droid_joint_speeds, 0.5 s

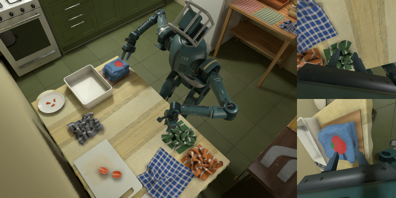R joints 97 129 -111 137 70 -50 101, 281 -443 874, 54 2 -84, -84 -3 -54, 50. L joints 103 65 -101 111 92 -80 20, 447 288 937, 13 -6 -99, -44 -90 0, 40. Torso joints 347. Base. Camera 952 732 2180, -36 -45 -82, -79 61 1

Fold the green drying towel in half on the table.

[-0.04, -0.17, 0.46, 0.03, 0.35, -0.58, 0.10, 0.55, -0.01, 0.00, 0.00, 0.00, -0.01, 0.01, 0.00, 0.63, 0.004, 0.000, 0.000, 0.000]
